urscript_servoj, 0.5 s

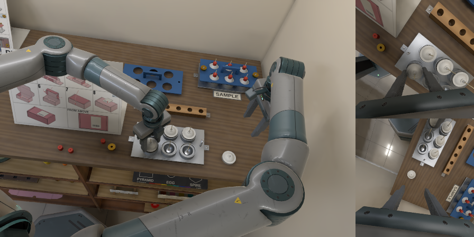R joints 98 41 -99 61 -83 89 -115, 746 -418 227, 0 0 -100, 71 71 0, 67. L joints 78 -2 -93 83 78 -86 -19, 550 -138 58, -1 1 -100, 97 -26 -1, 55. Torso joints 789. Base. Camera 171 -388 950, 50 22 -84, 55 -83 12
servoj([1.7135, 0.7209, -1.7302, 1.0717, -1.4481, 1.5587, -2.0138]) # right
rq_move(122) # right
servoj([1.3552, -0.0308, -1.6266, 1.4461, 1.3630, -1.5020, -0.3403]) # left
rq_move(146) # left
set_torso([0.789])
set_base([0.000, 0.000, 0.0000])

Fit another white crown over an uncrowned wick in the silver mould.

servoj([1.3426, -0.0303, -1.6331, 1.4408, 1.3499, -1.4917, -0.3445]) # left
rq_move(122) # left
set_base([0.000, 0.000, 0.0002])
